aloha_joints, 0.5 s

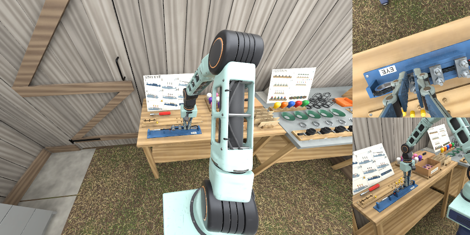R joints 11 38 12 107 -13 35 13, 510 -8 80, 1 0 -100, 6 100 0, 12. Torso joints 438. Base. Camera -1 126 724, 68 -8 -73, -12 -99 0
[0.187, 0.671, 0.215, 1.867, -0.230, 0.619, 0.234, 0.09, 0.438, 0.000, 0.000, 0.000]

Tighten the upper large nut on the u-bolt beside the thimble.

[0.103, 0.669, 0.117, 1.859, -0.129, 0.614, 0.668, 0.00, 0.439, 0.000, 0.000, 0.000]
